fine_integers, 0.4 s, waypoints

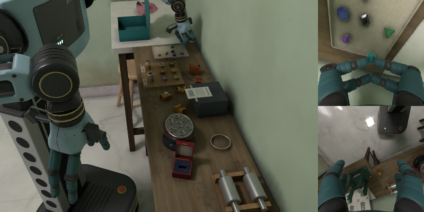R 353 -341 264, 0 0 -100, 0 100 0, 112, tips 19 -66 131, 19 66 131, -19 66 131, -19 -66 131. L 313 661 30, 17 17 -97, -71 71 0, 7, tips 19 12 109, 19 -12 109, -19 -6 107, -19 6 107. Base. Camera 620 -629 717, -26 72 -64, 95 32 -1
35295,-34079,26377,2,-31389,-1,11170,1859,-6585,13116,1857,6569,13121,-1857,6569,13121,-1857,-6569,13122,31349,66091,2979,-11106,26907,1358,748,1857,1167,10898,1857,-1201,10923,-1857,-609,10710,-1857,584,10721,0,0,0

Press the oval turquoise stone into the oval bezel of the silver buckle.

35278,-34104,26378,3,-31405,-18,11170,1859,-6583,13116,1857,6567,13123,-1857,6567,13123,-1857,-6567,13123,33965,56891,9912,-6054,28364,721,0,1857,685,10600,1857,-392,10401,-1857,-262,10466,-1857,85,10421,-3,-22,-2
